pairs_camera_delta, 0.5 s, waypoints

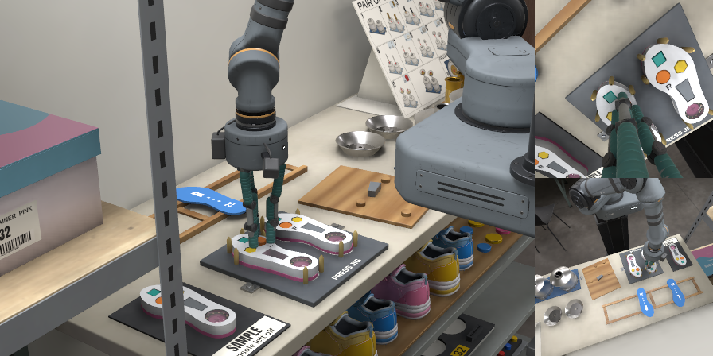R -13 96 1487, 3 91 41, 54 -36 77, 21. Camera 740, -2 -91 -41

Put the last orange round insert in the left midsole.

position x=+0 y=+0 z=+0 grip=+15
